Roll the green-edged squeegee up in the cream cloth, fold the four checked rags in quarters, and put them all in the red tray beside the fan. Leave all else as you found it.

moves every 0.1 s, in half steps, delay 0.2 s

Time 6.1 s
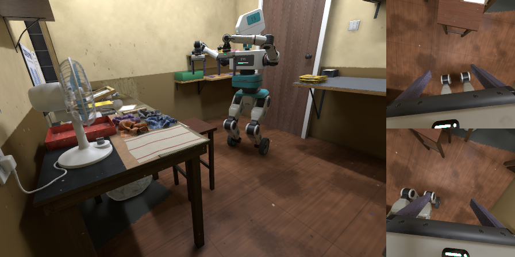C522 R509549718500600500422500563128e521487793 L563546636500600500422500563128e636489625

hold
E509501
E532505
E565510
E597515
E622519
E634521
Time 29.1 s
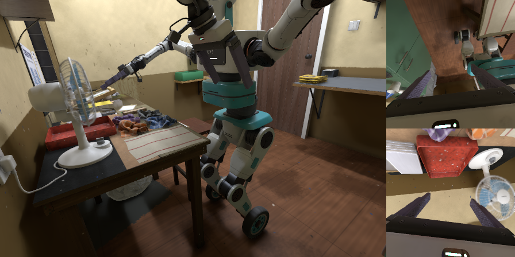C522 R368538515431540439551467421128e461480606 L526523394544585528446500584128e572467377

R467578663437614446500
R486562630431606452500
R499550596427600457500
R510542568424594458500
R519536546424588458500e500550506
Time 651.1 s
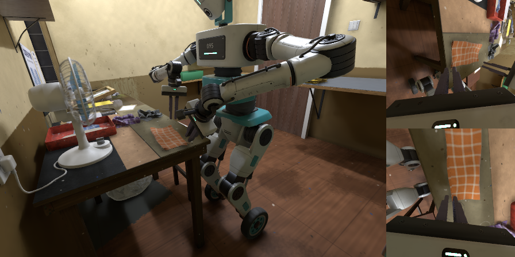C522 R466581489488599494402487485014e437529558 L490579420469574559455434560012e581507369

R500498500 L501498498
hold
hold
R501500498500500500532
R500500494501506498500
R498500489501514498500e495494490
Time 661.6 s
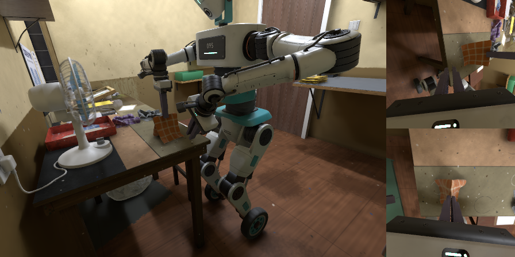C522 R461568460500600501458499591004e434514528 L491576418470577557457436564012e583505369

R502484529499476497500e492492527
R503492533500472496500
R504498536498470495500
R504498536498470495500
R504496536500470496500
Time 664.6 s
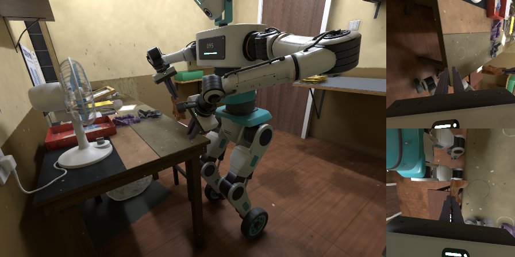C522 R470561520533593517417537459004e439510582 L491576418470577557457436564012e583505369

R502502511
hold
hold
hold
hold
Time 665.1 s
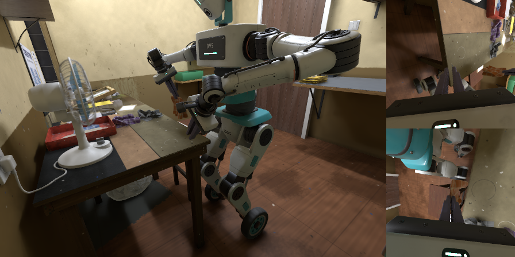C522 R470561525534592520423540451004e440510585 L491576418470577557457436564012e583505369

hold
hold
hold
hold
hold
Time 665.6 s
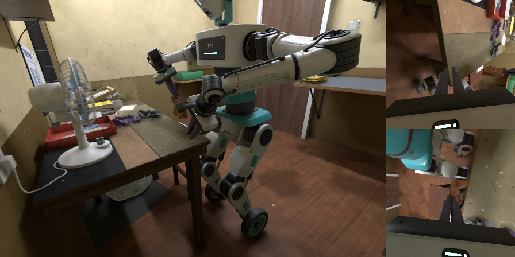C522 R470561525534592520422540451004e440510585 L491576418470577557457436564012e583505369

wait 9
R500510504500504500500
R500524511502510501500
R500536517501516503500
R500544522501520503500
R499546519502520501500
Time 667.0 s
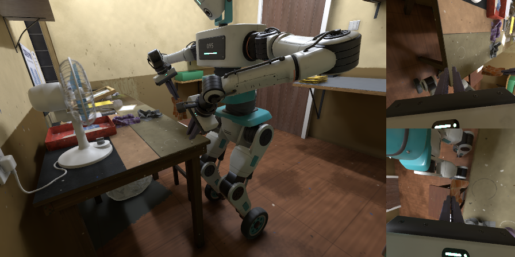C522 R470564526535592520421540454004e441511587 L491576418470577557457436564012e583505369

R498544512503516499500
R496542505503512497500
R497542503503510497500e503502503
R497542503501510496500
R493538502501510496500
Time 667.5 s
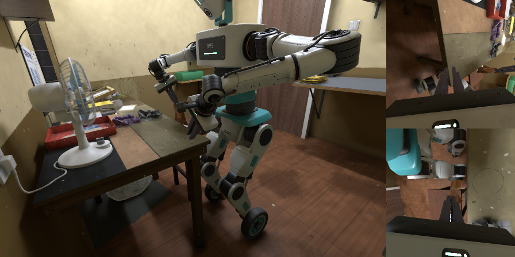C522 R470576529538591516414541468004e446512594 L491576418470577557457436564012e583505369

R490530492501504496500
R487520482501498496500
R484516479501496496500
R484516479501496496500
R484516479501496496500
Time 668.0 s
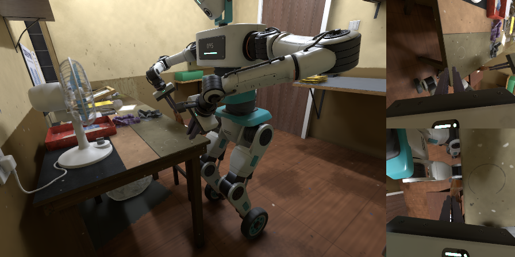C522 R468585528542589516415545474004e445514592 L491576418470577557457436564012e583505369

R482514478501496496500
R481510478501494498500
R481508478498490499500
R481508476498488499500
R481506476500488500500
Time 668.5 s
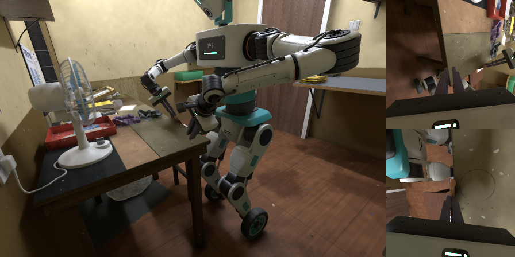C522 R463589522545587519418549470004e442519583 L491576418470577557457436564012e583505369

R479504475499488502500
R476504478497486501500
R475502480498486499500
R477502481500486500500
R482502485500488500500
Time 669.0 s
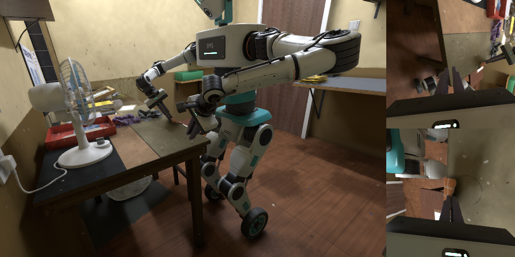C522 R457590516542588523422548460004e438522574 L491576418470577557457436564012e583505369

R487502489500492500500
hold
R498500499
hold
hold
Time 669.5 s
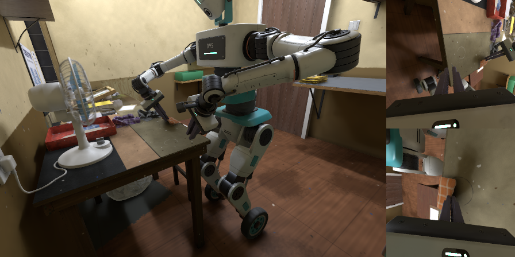C522 R453591512541587527426549454004e437523568 L491576418470577557457436564012e583505369

hold
hold
hold
R495500496
R488500491501500498500
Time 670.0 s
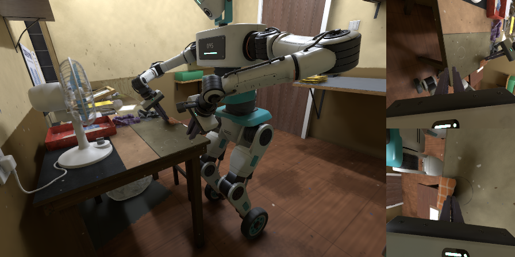C522 R453591512541587526426548454004e437523568 L491576418470577557457436564012e583505369

R484502485501500496500
R481502482
R479502481501498498500
R479502483501498496500
R479502483503500497500
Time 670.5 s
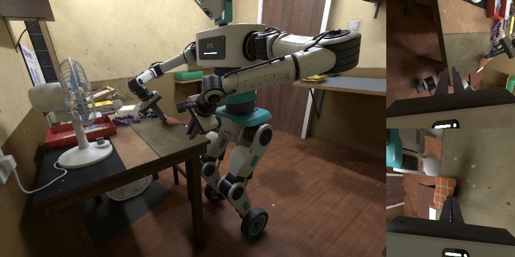C522 R450591509542586527427550454004e436523564 L491576418470577557457436564012e583505369

R479500481503500499500e490488469
R479500481501500496500e489480468
R479502481501500496500e492488469
R479504481501500496500e496498466
R479502481503500497500
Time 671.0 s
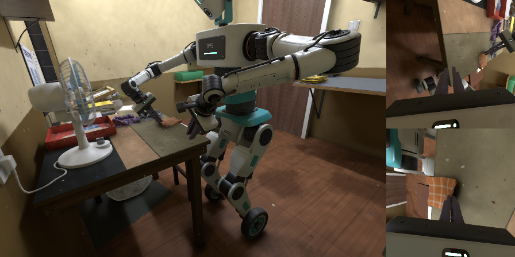C522 R444591505545584529429554455004e434522556 L491576418470577557457436564012e583505369

R484500485
R488500491501500498500e497492484
hold
hold
hold
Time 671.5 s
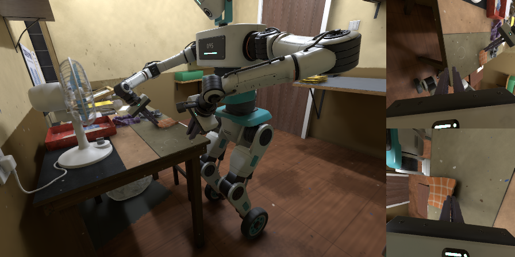C522 R439592501548582531430557456004e433521548 L491576418470577557457436564012e583505369

hold
R500500500500500500513
hold
hold
hold
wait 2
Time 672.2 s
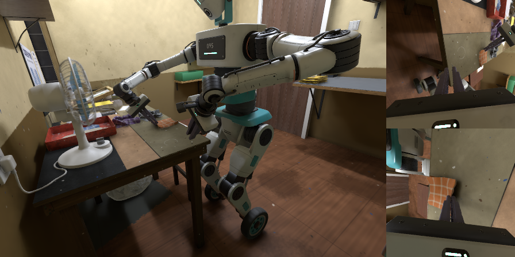C522 R439592500548582530430557456010e433521548 L491576418470577557457436564012e583505369

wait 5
R497500497
R493500495
R488496493499500502500
R485494490
R482492487499500504500
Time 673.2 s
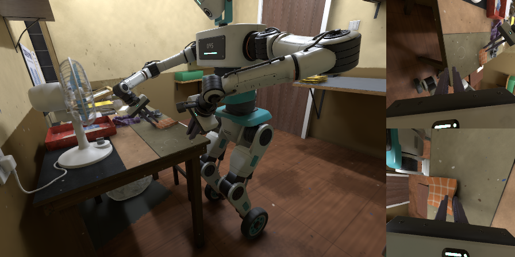C522 R438592500548582531430557456017e433521548 L491576418470577557457436564012e583505369

R480492486495500507500
R476486489491500514500
R476478491488500519500
R476472491486500520500
R478470492485498522500
